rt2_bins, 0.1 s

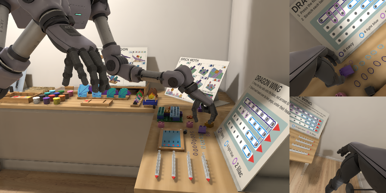R 451 -330 308, 0 0 -100, 100 0 0, 96, tips 15 -12 123, 26 105 124, 5 106 125, -16 106 122, -40 102 103. L 591 248 53, -1 0 -100, -98 -22 1, 41, tips 15 -19 124, 23 -75 125, 5 -75 125, -11 -41 66, -27 -38 60. Base. Camera 839 -745 414, -46 85 -25, 88 48 -1

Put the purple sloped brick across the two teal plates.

0 128 128 128 128 128 128 0 128 128 128 128 128 128 128 128 128 128 128 128 128 128 128 128 128 122 127 127 128 146 128 128 128 128 128 128 128 128 128 128 128 128 128 128 128 128 128 128
